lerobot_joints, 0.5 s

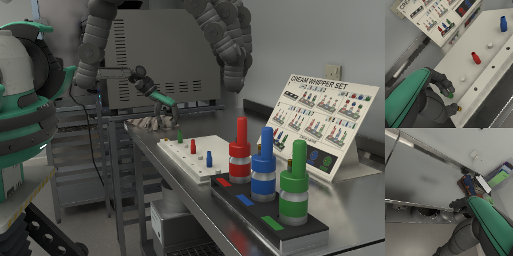R joints 121 96 -74 121 -91 100 -146, 339 -403 398, -1 0 -100, 98 -19 -1, 96, tips 15 -12 123, 21 106 124, 4 106 125, -13 107 122, -28 104 102. L joints 117 110 -118 75 108 -55 -44, 320 683 93, 0 -1 -100, -100 4 0, 21, tips 15 -29 124, 24 -64 125, 6 -65 125, -10 -40 66, -21 -39 59. Torso joints 348. Base. Camera 351 -692 426, 5 97 -25, 100 -6 -3
{"right_j1.pos": 121.2, "right_j2.pos": 95.8, "right_j3.pos": -74.0, "right_j4.pos": 121.5, "right_j5.pos": -90.7, "right_j6.pos": 100.3, "right_j7.pos": -146.1, "right_grip.pos": 100, "right_thumb_x.pos": 15.0, "right_thumb_y.pos": -12.0, "right_thumb_z.pos": 123.1, "right_index_x.pos": 21.1, "right_index_y.pos": 105.6, "right_index_z.pos": 124.2, "right_middle_x.pos": 4.0, "right_middle_y.pos": 106.3, "right_middle_z.pos": 125.3, "right_ring_x.pos": -12.5, "right_ring_y.pos": 106.7, "right_ring_z.pos": 121.6, "right_little_x.pos": -28.1, "right_little_y.pos": 104.4, "right_little_z.pos": 102.2, "left_j1.pos": 117.5, "left_j2.pos": 110.2, "left_j3.pos": -118.1, "left_j4.pos": 75.2, "left_j5.pos": 108.1, "left_j6.pos": -55.2, "left_j7.pos": -44.1, "left_grip.pos": 22, "left_thumb_x.pos": 15.2, "left_thumb_y.pos": -28.7, "left_thumb_z.pos": 124.2, "left_index_x.pos": 24.3, "left_index_y.pos": -64.3, "left_index_z.pos": 125.1, "left_middle_x.pos": 6.4, "left_middle_y.pos": -64.6, "left_middle_z.pos": 125.0, "left_ring_x.pos": -10.0, "left_ring_y.pos": -40.2, "left_ring_z.pos": 66.0, "left_little_x.pos": -21.3, "left_little_y.pos": -38.7, "left_little_z.pos": 59.4, "t1.pos": 347.7, "forward.pos": 0.0, "left.pos": 0.0, "turn_left.pos": 0.0}

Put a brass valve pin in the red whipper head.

{"right_j1.pos": 121.2, "right_j2.pos": 95.7, "right_j3.pos": -74.0, "right_j4.pos": 121.5, "right_j5.pos": -90.7, "right_j6.pos": 100.3, "right_j7.pos": -146.1, "right_grip.pos": 100, "right_thumb_x.pos": 14.9, "right_thumb_y.pos": -12.0, "right_thumb_z.pos": 123.1, "right_index_x.pos": 21.1, "right_index_y.pos": 105.6, "right_index_z.pos": 124.3, "right_middle_x.pos": 3.9, "right_middle_y.pos": 106.3, "right_middle_z.pos": 125.3, "right_ring_x.pos": -12.6, "right_ring_y.pos": 106.7, "right_ring_z.pos": 121.6, "right_little_x.pos": -28.2, "right_little_y.pos": 104.3, "right_little_z.pos": 102.2, "left_j1.pos": 119.2, "left_j2.pos": 108.3, "left_j3.pos": -124.3, "left_j4.pos": 69.2, "left_j5.pos": 113.7, "left_j6.pos": -52.6, "left_j7.pos": -51.0, "left_grip.pos": 22, "left_thumb_x.pos": 15.3, "left_thumb_y.pos": -28.6, "left_thumb_z.pos": 124.3, "left_index_x.pos": 24.3, "left_index_y.pos": -64.3, "left_index_z.pos": 125.1, "left_middle_x.pos": 6.4, "left_middle_y.pos": -65.3, "left_middle_z.pos": 125.0, "left_ring_x.pos": -10.1, "left_ring_y.pos": -40.3, "left_ring_z.pos": 66.1, "left_little_x.pos": -21.0, "left_little_y.pos": -38.7, "left_little_z.pos": 59.4, "t1.pos": 347.7, "forward.pos": 0.0, "left.pos": 0.0, "turn_left.pos": 0.0}
